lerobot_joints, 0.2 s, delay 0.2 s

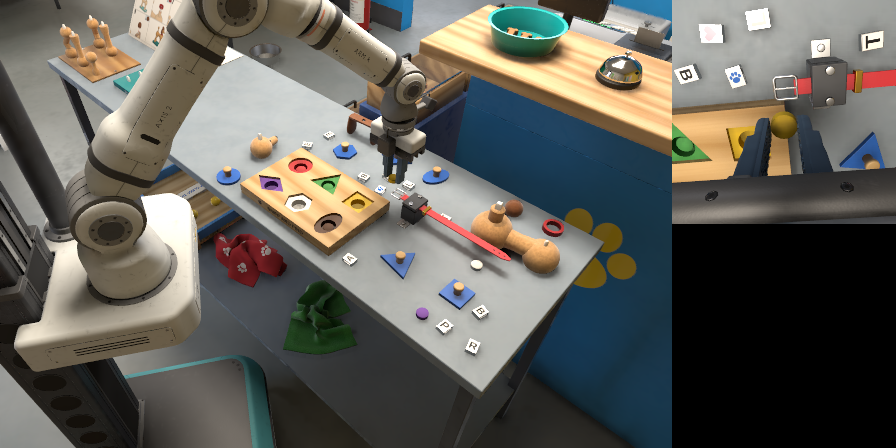R joints -13 34 96 0 49 -20, 613 123 107, 1 0 -100, 54 -84 1, 23. Torso joints 502. Base. Camera 297 -693 814, 16 69 -70, 98 -22 0
{"j1.pos": -12.7, "j2.pos": 34.4, "j3.pos": 95.7, "j4.pos": -0.3, "j5.pos": 49.3, "j6.pos": -19.8, "grip.pos": 21, "t1.pos": 501.7, "forward.pos": 0.0, "left.pos": 0.0, "turn_left.pos": 0.0}

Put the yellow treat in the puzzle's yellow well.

{"j1.pos": -15.7, "j2.pos": 30.6, "j3.pos": 110.6, "j4.pos": -0.2, "j5.pos": 38.7, "j6.pos": -16.8, "grip.pos": 17, "t1.pos": 501.6, "forward.pos": -0.3, "left.pos": 0.0, "turn_left.pos": 0.0}
